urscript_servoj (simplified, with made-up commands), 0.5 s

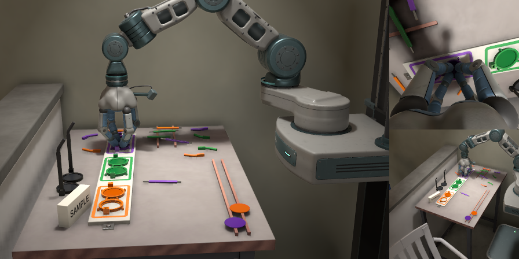R joints 64 -66 42 83 0 55 -28, 589 -133 31, 0 0 -100, 87 50 0, 12, tips 0 -15 157, 16 0 157, 0 15 157, -15 0 157. Torso joints 546. Base. Camera 540 1222 494, -11 -94 -31, -99 12 0
servoj([1.1225, -1.1583, 0.7364, 1.4468, -0.0003, 0.9611, -0.4883])
rq_move(236)
set_thumb([0.000, -0.015, 0.157])
set_index([0.016, 0.000, 0.157])
set_middle([0.000, 0.015, 0.157])
set_ring([-0.015, 0.000, 0.157])
set_torso([0.546])
set_base([0.000, 0.000, 0.0000])

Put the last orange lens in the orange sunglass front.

servoj([1.1142, -1.1480, 0.6934, 1.4429, -0.0025, 1.0083, -0.4883])
rq_move(234)
set_thumb([0.000, -0.016, 0.158])
set_index([0.015, 0.000, 0.158])
set_middle([0.000, 0.016, 0.158])
set_ring([-0.017, 0.000, 0.158])
